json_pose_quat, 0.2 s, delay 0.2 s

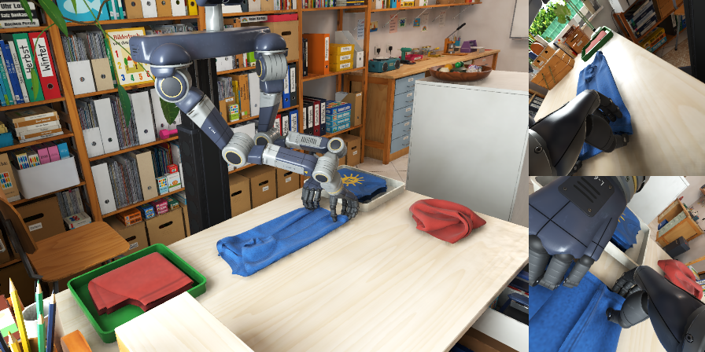R 458 182 16, 0 -6 -100, 2 100 -6, 31, tips 15 23 124, 21 72 125, 4 66 125, -13 67 121, -27 70 109. L 324 184 17, 0 -8 -100, 2 100 -8, 31, tips 16 -20 125, 21 -65 126, 4 -67 125, -12 -67 122, -27 -69 109. Base. Camera 1251 -853 717, -70 61 -38, 67 74 -5
{"right": {"position": [0.458, 0.182, 0.016], "rotation": [0.000, -0.008, -1.000, 0.030], "gripper": 0.031, "thumb": [0.015, 0.023, 0.124], "index": [0.021, 0.072, 0.125], "middle": [0.004, 0.066, 0.125], "ring": [-0.013, 0.067, 0.121], "little": [-0.027, 0.070, 0.109]}, "left": {"position": [0.324, 0.184, 0.017], "rotation": [0.002, 0.009, 0.999, -0.038], "gripper": 0.031, "thumb": [0.016, -0.020, 0.125], "index": [0.021, -0.065, 0.126], "middle": [0.004, -0.067, 0.125], "ring": [-0.012, -0.067, 0.122], "little": [-0.027, -0.069, 0.109]}, "base": [0.000, 0.000, 0.000]}

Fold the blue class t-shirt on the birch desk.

{"right": {"position": [0.457, 0.180, 0.011], "rotation": [0.001, -0.006, -0.999, 0.035], "gripper": 0.017, "thumb": [0.015, 0.030, 0.124], "index": [0.021, 0.064, 0.126], "middle": [0.004, 0.058, 0.125], "ring": [-0.013, 0.059, 0.121], "little": [-0.027, 0.061, 0.109]}, "left": {"position": [0.324, 0.184, 0.012], "rotation": [0.001, 0.009, 0.999, -0.042], "gripper": 0.011, "thumb": [0.015, -0.032, 0.124], "index": [0.021, -0.055, 0.125], "middle": [0.004, -0.059, 0.125], "ring": [-0.012, -0.059, 0.122], "little": [-0.028, -0.061, 0.109]}}
